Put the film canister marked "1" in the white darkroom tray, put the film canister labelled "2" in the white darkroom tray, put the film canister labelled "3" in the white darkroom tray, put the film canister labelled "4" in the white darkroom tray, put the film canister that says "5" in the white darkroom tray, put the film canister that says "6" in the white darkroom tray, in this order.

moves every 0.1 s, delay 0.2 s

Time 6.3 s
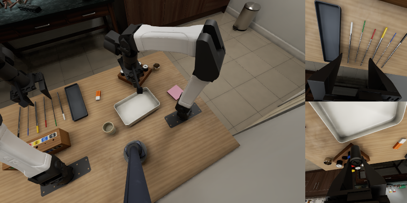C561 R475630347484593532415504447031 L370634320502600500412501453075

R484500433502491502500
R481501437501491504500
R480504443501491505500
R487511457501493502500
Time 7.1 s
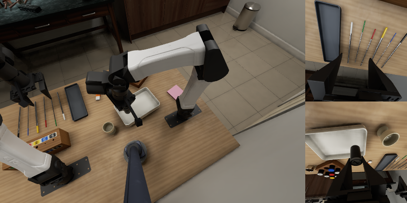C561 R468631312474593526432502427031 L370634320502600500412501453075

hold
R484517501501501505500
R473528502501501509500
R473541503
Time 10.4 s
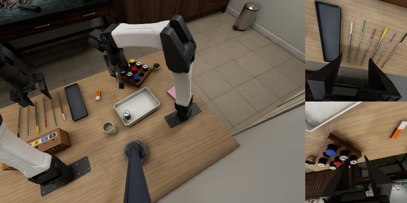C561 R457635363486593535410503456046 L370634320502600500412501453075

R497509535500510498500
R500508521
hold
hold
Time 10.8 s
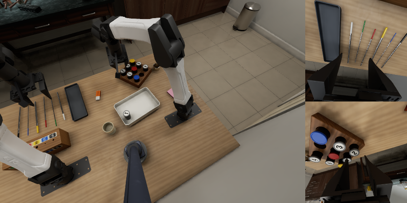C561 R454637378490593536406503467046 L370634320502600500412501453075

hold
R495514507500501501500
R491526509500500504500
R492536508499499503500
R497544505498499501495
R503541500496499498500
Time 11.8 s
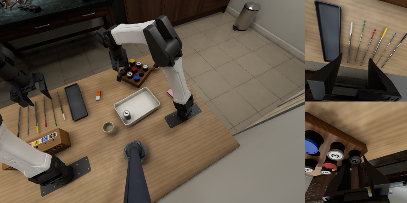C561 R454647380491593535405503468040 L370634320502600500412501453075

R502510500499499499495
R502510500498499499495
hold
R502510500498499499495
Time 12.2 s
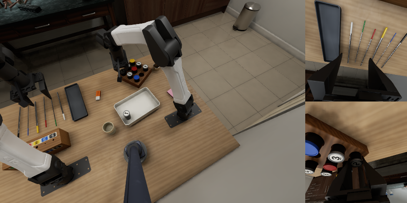C561 R455648379492593535405503468032 L370634320502600500412501453075

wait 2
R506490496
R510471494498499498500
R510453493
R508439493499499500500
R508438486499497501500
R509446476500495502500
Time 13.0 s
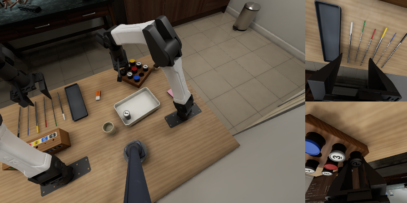C561 R455646379492594534405504468031 L370634320502600500412501453075

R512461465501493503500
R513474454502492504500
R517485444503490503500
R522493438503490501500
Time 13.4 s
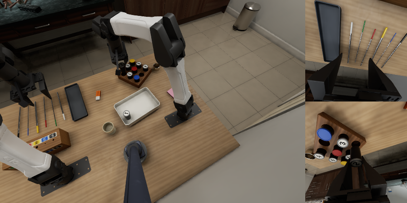C561 R456632377490593535406503467032 L370634320502600500412501453075

R523496439503491502500
R524497442503492502500
R529497441502493501500
R533497439502494499500
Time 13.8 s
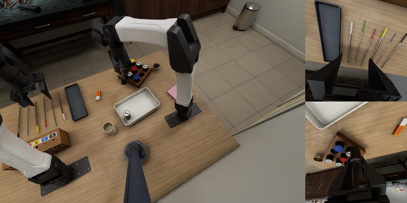C561 R462630359487593533410503456031 L370634320502600500412501453075

R533498439502494500500
R533501439502494499500
R532504444502493499500
R528506451502493500500
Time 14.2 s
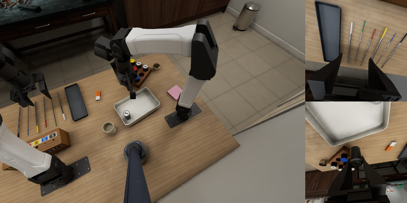C561 R470629341483593532415503447031 L370634320502600500412501453075

R519507462502495502500
R511507474502496503500
R505505486
hold
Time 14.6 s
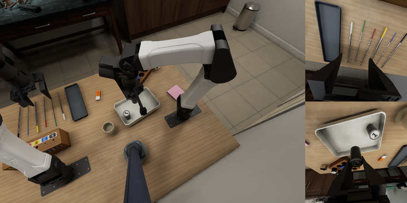C561 R477631324479593530422503437031 L370634320502600500412501453075

hold
R498499501
R496501501501501504500
R485511500501501508500
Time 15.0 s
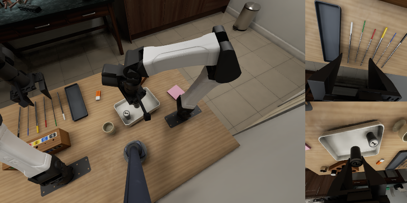C561 R479632320478593530424503436031 L370634320502600500412501453075

R474524500501501512500
R475537499501501511500
R481545499501501508500
R494544500501501501500
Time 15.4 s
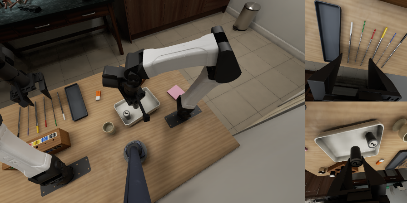C561 R477635320476592530423501436031 L370634320502600500412501453075

R505539501501501496500
R507527502501501496500
R505516502
hold
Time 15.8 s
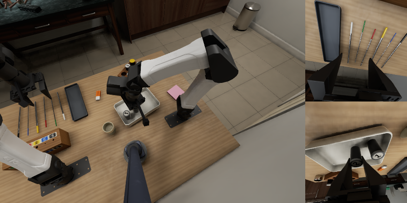C561 R477647320477592530423501436031 L370634320502600500412501453075

hold
R500507501501501500515
hold
hold
hold
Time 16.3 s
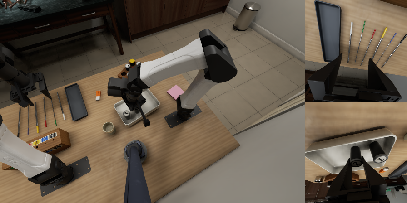C561 R477648320478593530423502436036 L370634320502600500412501453075

R505495501501500497500
R515476501501500493500
R515461505501500492500
R505452511499501495500
R490455524499502501500
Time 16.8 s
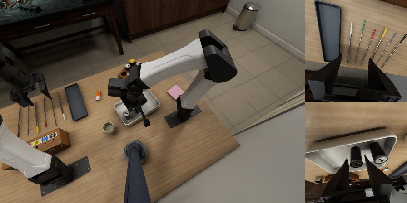C561 R478649320478593530423503436046 L370634320502600500412501453075

R480467541499504505500
R477480556499506505500
R477489565500507503500
R476496569500508501500
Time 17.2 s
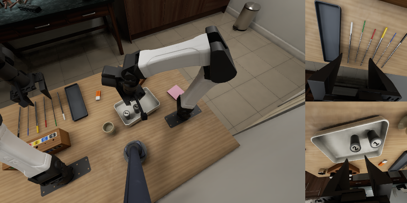C561 R476636325479593531421503439046 L370634320502600500412501453075

R476500569500508501500
R477501569499509501500
R478502570499509502500
R479503568499510502500
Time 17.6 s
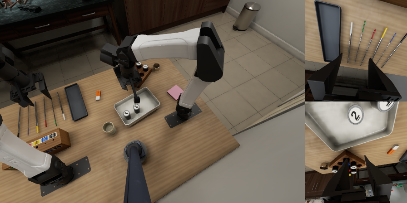C561 R472634344483593533414503449046 L370634320502600500412501453075

R481504563500511502500
R483505553500511501500
R485506541501509502500
R488506529501507502500
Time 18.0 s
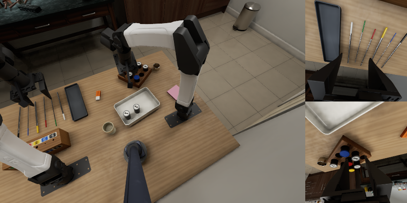C561 R467635364488593535408502461046 L370634320502600500412501453075

hold
R494502511
hold
R493499508501502502500
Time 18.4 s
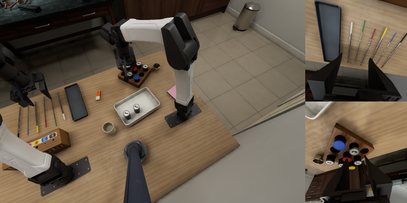C561 R465637373490593536405503467046 L370634320502600500412501453075

hold
hold
R493513508502502503500
R493526508502501503500
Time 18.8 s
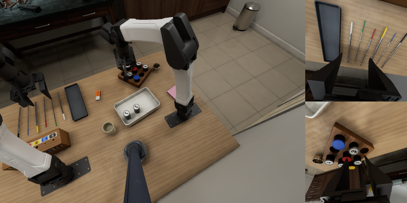C561 R464637374490593536405502468046 L370634320502600500412501453075

R496537507501501502500
R503544503499501499495
R507538500498501497500
R507529498497501497495
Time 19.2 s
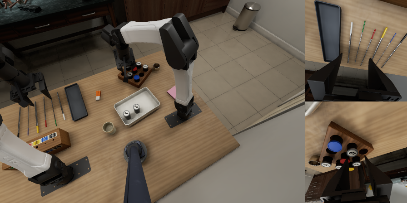C561 R464641374488592537405501468046 L370634320502600500412501453075

R507529496
R506521497496501497495
R501511500
R501509500498501500495
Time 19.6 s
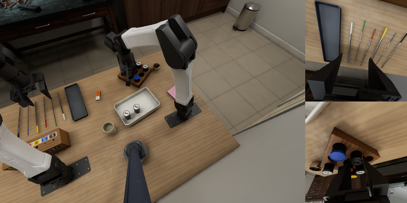C561 R466648373492593536405504468032 L370634320502600500412501453075

hold
R501509500499501500495
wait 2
R505491497498501499504
R509473495497501498500
R510456494
R508442493498501499500
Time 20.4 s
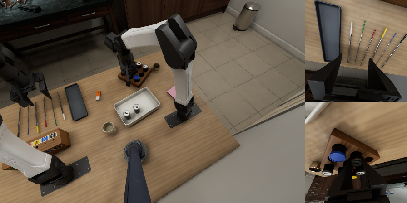C561 R466648373492593536405504468031 L370634320502600500412501453075

R504439485499499501500
R499445474500496502500
R499461456501494501500
R499479439501491499500
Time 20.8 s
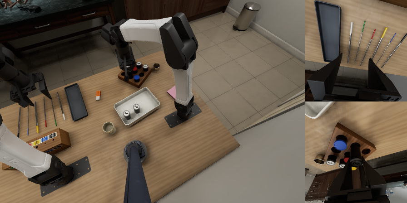C561 R466636373492593535405504468031 L370634320502600500412501453075

R498490427501490498500
R501497422501490498500
R502500421501491498500
R499500424501491500500
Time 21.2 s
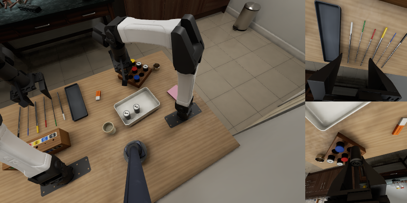C561 R462629357486593535410503457031 L370634320502600500412501453075

R493500429502490503500
R488501438502490505500
R491504452502492504500
R494507468502495503500
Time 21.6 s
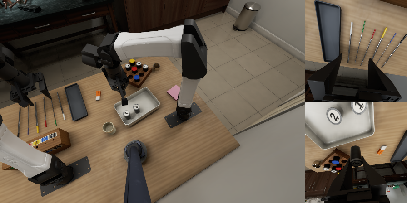C561 R460630334482593532417503444031 L370634320502600500412501453075

R496505483502498503500
R497503493
hold
hold
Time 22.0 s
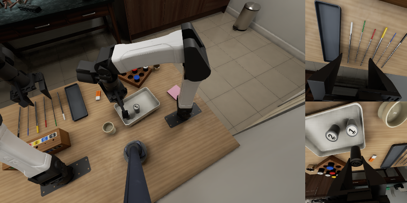C561 R459632323479593530422503437031 L370634320502600500412501453075

R485515504502501506500
R475530507502501510500
R477544506502501509500
R484550505502501505500
R496547503502501500500
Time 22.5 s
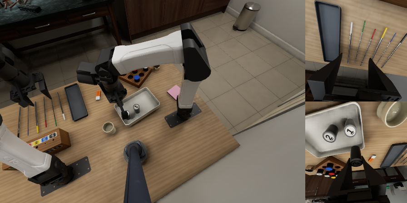C561 R458634323477592530422501438031 L370634320502600500412501453075

R506538503502501495500
R508525503
R506515503502501497500
hold
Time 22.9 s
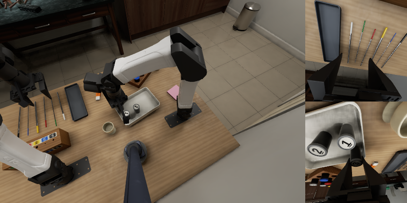C561 R457647323477592530422501438031 L370634320502600500412501453075

hold
R503510503502501498515
hold
hold
hold
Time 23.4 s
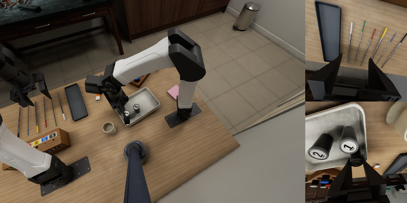C561 R457648323478593531422502438033 L370634320502600500412501453075

R506496504501501497500
R515475504501500495500
R517458507
R512446512499500499500
